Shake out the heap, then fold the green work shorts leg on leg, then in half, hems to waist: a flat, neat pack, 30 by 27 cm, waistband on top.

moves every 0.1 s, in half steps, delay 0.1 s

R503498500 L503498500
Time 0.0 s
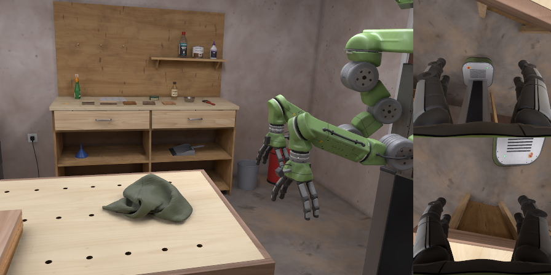C515 R573623608500600500553500415126t518426647i518574647m482574647r482426647e645587606 L574623517500600500448500585126t518574647i518426647m482426647r482574647e649576520

hold
R503502506506496500500
R502506517511490500500
R501508530518484499500
R499510540526476498500
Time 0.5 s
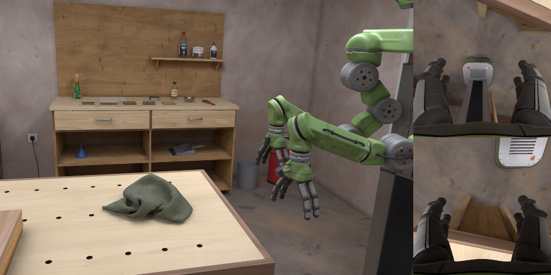C515 R573623610500600504555503417126t518426647i518574647m482574647r482426647e645588606 L574623518500600500448500585126t518574647i518426647m482426647r482574647e649576520

R497510549533468497500
R494508561540462493500
R491502569548456490500
R485494575554450487500e501516499 Le499498499
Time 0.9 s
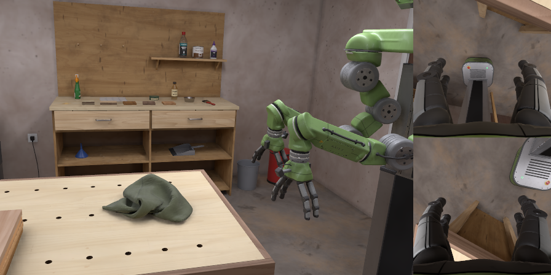C515 R571626622500596527573518434126t518426647i518574647m482574647r482426647e645588606 L574623518500600500448500585126t518574647i518426647m482426647r482574647e649576520

R478482576560442482500e500516500
R470466573567436475500
R459450564576434469500
R445436550583430462500
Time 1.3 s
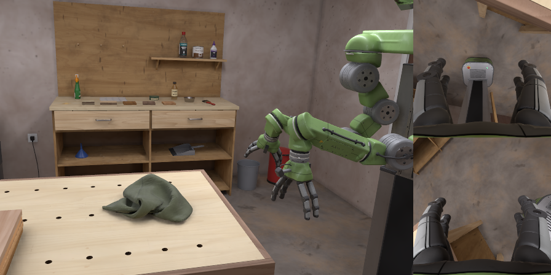C515 R566622639493577563595525480126t518426647i518574647m482574647r482426647e646591606 L574623518500600500448500585126t518574647i518426647m482426647r482574647e649575520

R434422527587428455500
R424410501596428450500
R416400470603432449500
R410388437609436449500
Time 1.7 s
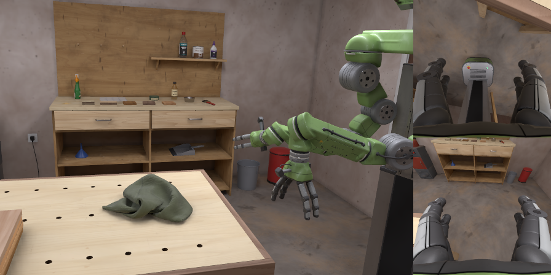C515 R551605646469532590592487537126t518426647i518574647m482574647r482426647e646592606 L574623518500600500448500585126t518574647i518426647m482426647r482574647e649575520

R409376410613444456500
R415364390610452470500
R427358377601456487500
R440360364595458492500
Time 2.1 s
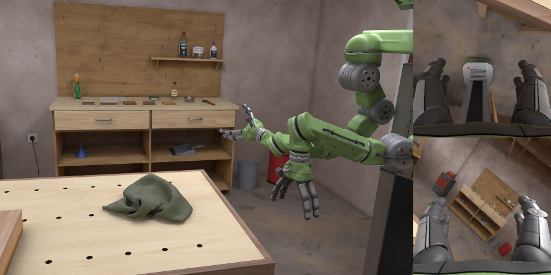C515 R531577628436478573562429533126t518426647i518574647m482574647r482426647e645592605 L574623518500600500448500585126t518574647i518426647m482426647r482574647e649575520

R451380356592464492500
R460406350592468492500
R467434352592472490500
R474460359591478488500
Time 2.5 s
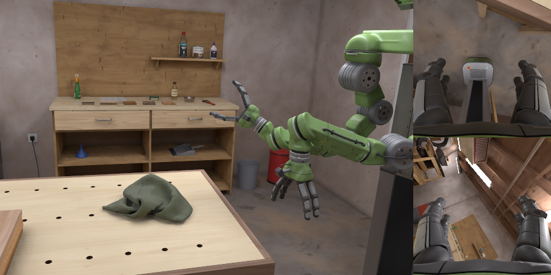C515 R518551597419447527553415494126t518426647i518574647m482574647r482426647e642591604 L574623518500600500448500585126t518574647i518426647m482426647r482574647e649575520

R481484372588482485500
R482506388584488484500
R484522408581492484500
R486532428577496482500
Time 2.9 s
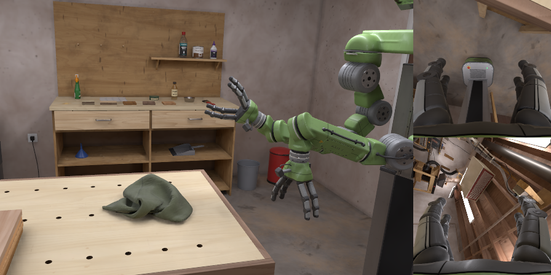C515 R512548568413453484548429448126t518426647i518574647m482574647r482426647e639589603 L574623518500600500448500585126t518574647i518426647m482426647r482574647e649575520

R487538449571500482500
R490542463564502483500
R491542476558504483500
R492538491553506486500
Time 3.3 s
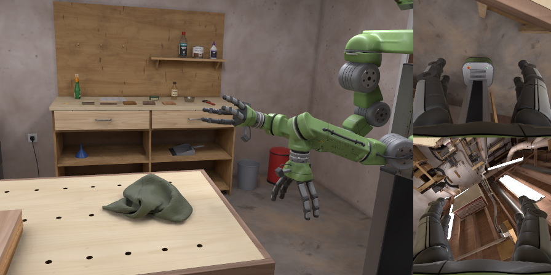C515 R509557556409478465541460418126t518426647i518574647m482574647r482426647e637590602 L574623518500600500448500585126t518574647i518426647m482426647r482574647e649575520

R494534503546506487500e492496497 Le499498499
R494530508538506488500e493498498
R497524511531508489500e493494498
R500518511524508491500e496494498
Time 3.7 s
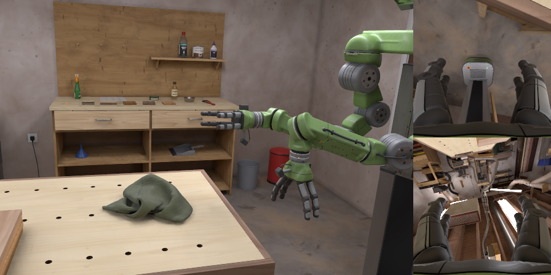C515 R506566556406499465535487407126t518426647i518574647m482574647r482426647e635588602 L574623518500600500448500585126t518574647i518426647m482426647r482574647e649575520

R501512510519504493500e496496498
R500506506511502497500e496498498
R501500501504502499500
hold
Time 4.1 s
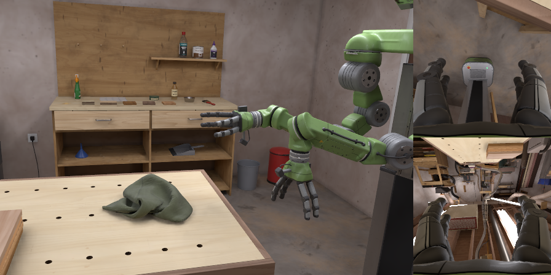C515 R506569558405508469531500405126t518426647i518574647m482574647r482426647e635587602 L574623518500600500448500585126t518574647i518426647m482426647r482574647e650575520

hold
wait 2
R504498502
R506496500
hold
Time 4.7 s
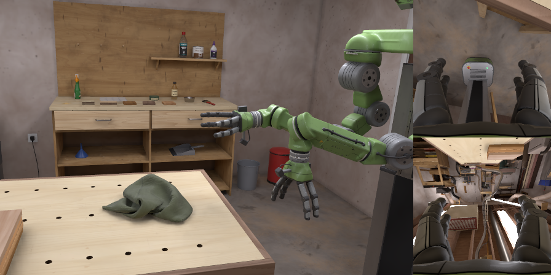C515 R506570558405509470530500405126t518426647i518574647m482574647r482426647e635587602 L574623518500600500448500585126t518574647i518426647m482426647r482574647e650575520

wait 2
L503500497
L500500492496498501500
L499498482491496503500
L496498470486494505500
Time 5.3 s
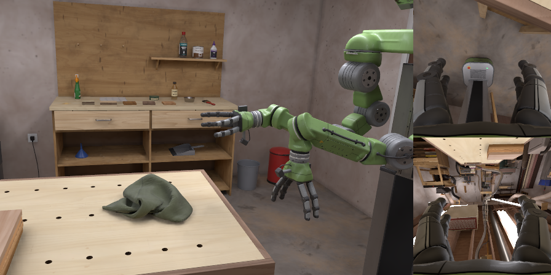C515 R506569558405509470530500405126t518426647i518574647m482574647r482426647e635587602 L574623517500600499447501585126t518574647i518426647m482426647r482574647e650575520

L493498457480492508500
L490496446476490509500e503500497
Re500498500 L487490435470486512500e506494497
Re499502499 L485484423466486516500e507494499
